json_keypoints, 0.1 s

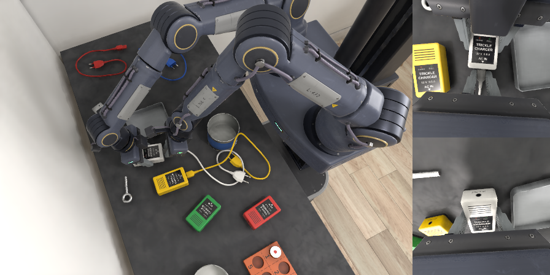R 568 -63 22, -33 8 -94, -23 -97 0, 55. L 503 -48 28, 35 -9 -93, -23 -97 0, 19. Base. Camera 536 335 912, -17 -38 -91, -91 41 0
{"right": {"points": [607.0, -72.1, 135.3, 576.2, -26.7, 22.3, 559.2, -99.3, 22.3]}, "left": {"points": [461.2, -37.6, 140.0, 498.4, -66.7, 28.0, 507.2, -29.0, 27.8]}, "base": [0.0, 0.0, 0.000]}

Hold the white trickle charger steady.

{"right": {"points": [606.1, -71.6, 134.3, 578.0, -13.9, 21.3, 555.1, -110.8, 21.4]}, "left": {"points": [462.3, -38.1, 139.9, 497.8, -77.7, 28.3, 511.4, -19.5, 28.0]}}
